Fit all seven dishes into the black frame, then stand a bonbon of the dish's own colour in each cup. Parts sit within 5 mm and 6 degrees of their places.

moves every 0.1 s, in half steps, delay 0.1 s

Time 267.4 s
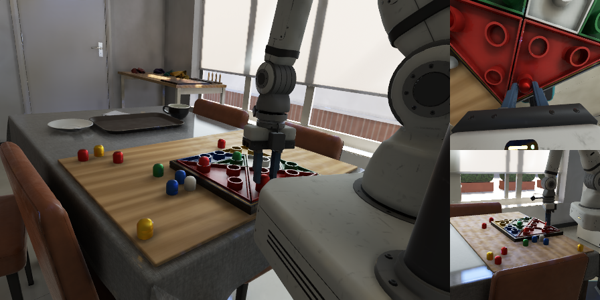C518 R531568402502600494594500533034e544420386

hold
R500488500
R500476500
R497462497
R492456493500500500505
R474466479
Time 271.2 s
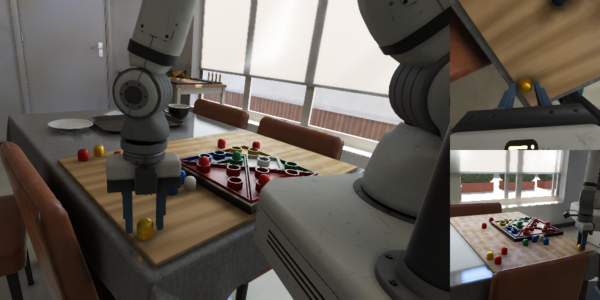C518 R473573354500600500595500533039e509429349

hold
hold
hold
hold
hold
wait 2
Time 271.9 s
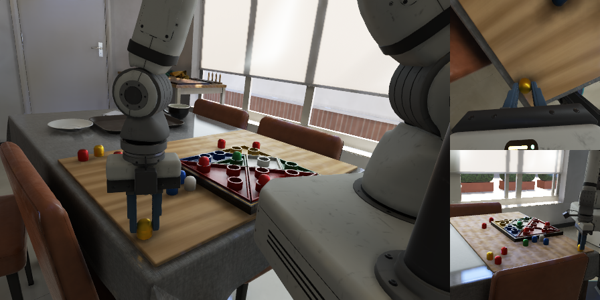C518 R473573354500600500595500533026e509429349

R501484503
R505468509
R515444527
R528430550500502500500
R539428576500504500500
R549438594500506500500
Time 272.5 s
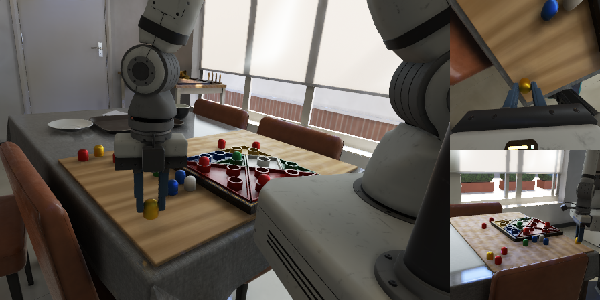C518 R476563359499600500595500532026e518422352

R553464605500506500500
R555486606
R555498606501504498500
R554500607501506498500
R556502608
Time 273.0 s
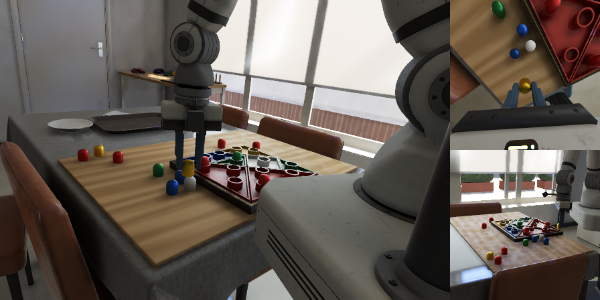C518 R489555384499600500596501528026e532416363

R554502607503504499500
R554502607503504499500
R554500607503506499500
R556500608500506500500
R554500607500504500500
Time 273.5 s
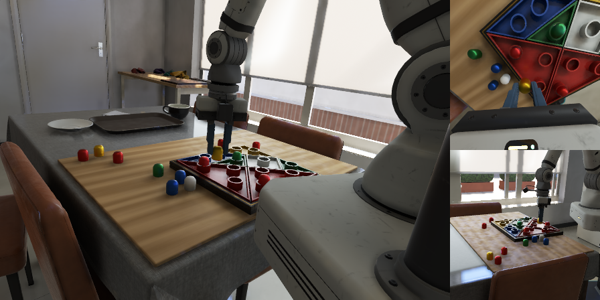C518 R503555411499600500597501524026e539418377

R554502607501504498500
R554502607503506499500
R554502609
R554500607501504498500
R554500607501504498500
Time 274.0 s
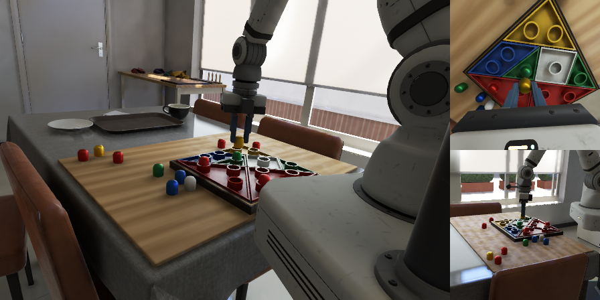C518 R519555441499600500598501520026e548423394

R551500604503506499500
R545504589
R534510567500504500500
R521526540
R510540519
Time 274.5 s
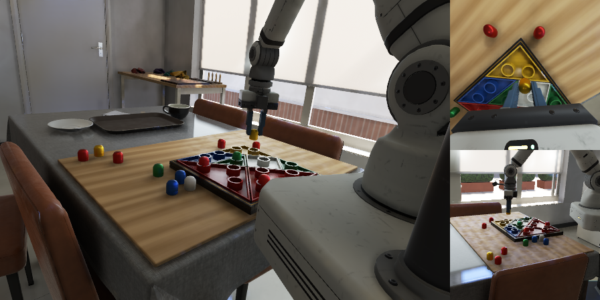C518 R529555462500600500599500516026e552428403

R502538505
R500526500
hold
hold
hold
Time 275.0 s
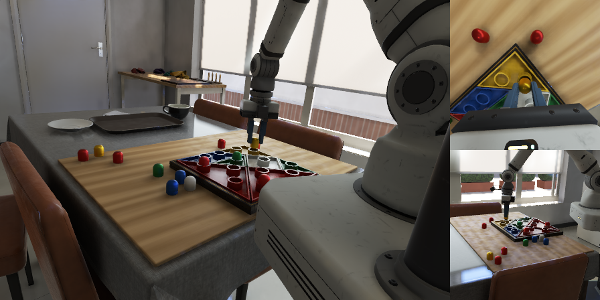C518 R531563464500600500599500516026e551433409

hold
R500500500
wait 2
R500502500
R500508500
R500516500
R500520500
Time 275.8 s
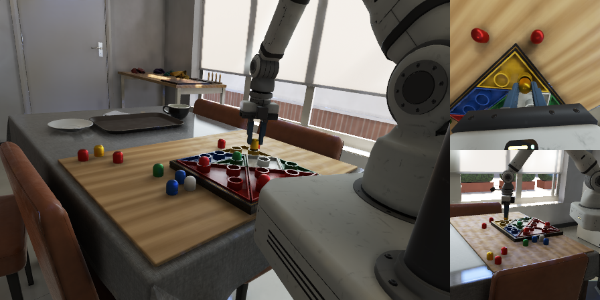C518 R531564464500600500599500516026e551434409

R500518500
R500514500
hold
hold
hold
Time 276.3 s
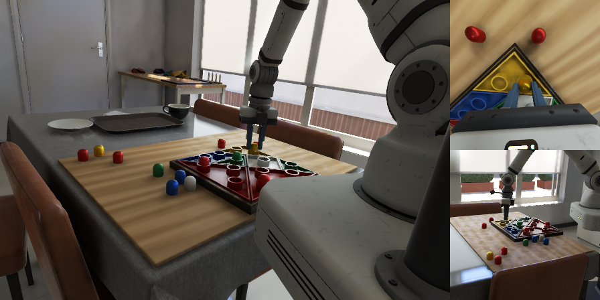C518 R531567465500600500599500516026e551436411

R501500498500500500508
hold
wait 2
R500498500
R500486500
R500472500
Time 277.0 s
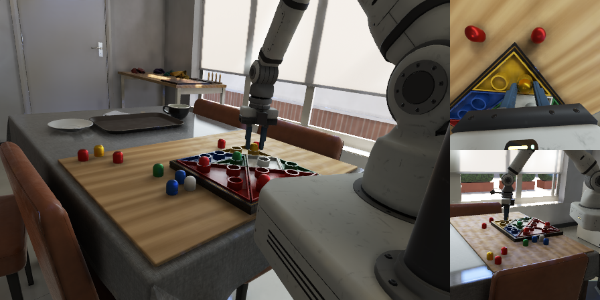C518 R531568464500600500599500516034e551436411

R499462502
R502464507500502500505
R505476530
R511490554500504500500
R516500579500508500500
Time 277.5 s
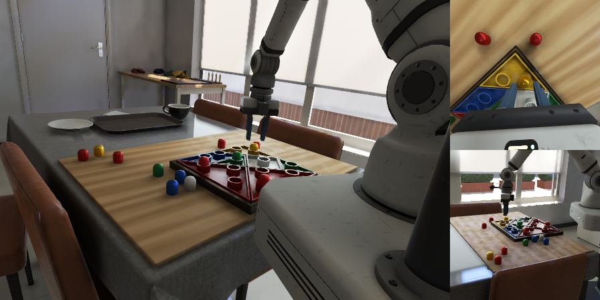C518 R531560467500600501599500515039e552433408

R517502593500510500500
R517500588500510500500
R513502570
R509512542503504499500
R503526519
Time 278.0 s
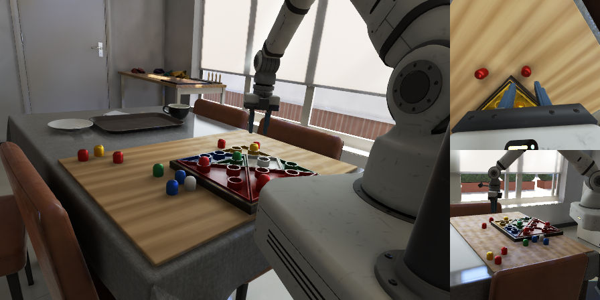C518 R535560487500600500600500508039e555442418

R500528504
R499522502
hold
hold
hold
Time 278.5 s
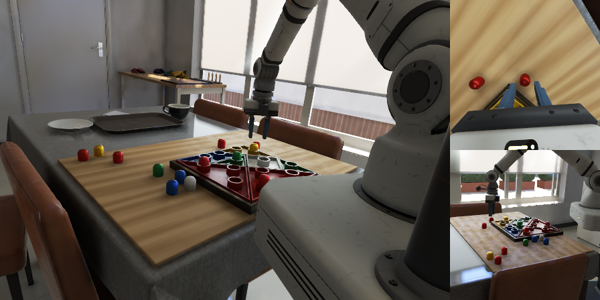C518 R536565489500600501600500507039e554447421

hold
R500500500
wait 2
R500508500
R500518500
R500528500
R500530500
R501526498
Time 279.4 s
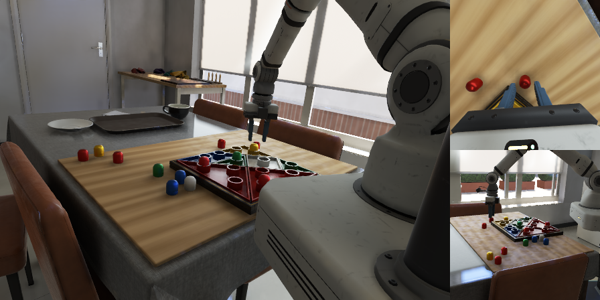C518 R536569490500600501600500507039e554448422

R501520498
hold
hold
hold
R500500500500500500484
hold
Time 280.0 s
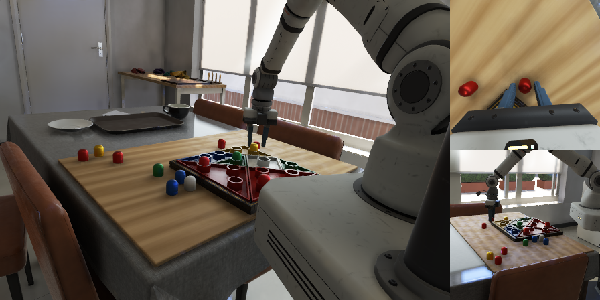C518 R536573489500600501600500507039e553451424

hold
hold
hold
hold
hold
hold
